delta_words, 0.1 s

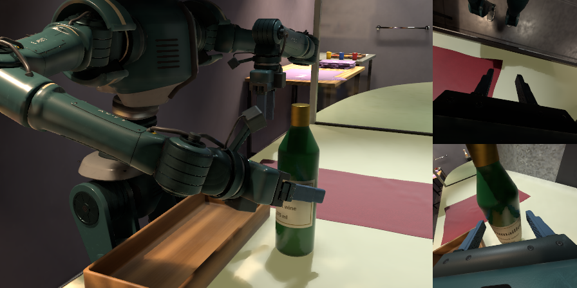R 115 256 675, 75 34 56, 60 -1 -80, 86. L 123 254 1157, 0 100 0, 44 0 90, 46. Base. Camera 363, 0 27 96, 100 0 0

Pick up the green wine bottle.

R right 16 down 7 away 12 close 40 L right 0 tipaway 0 B500500500
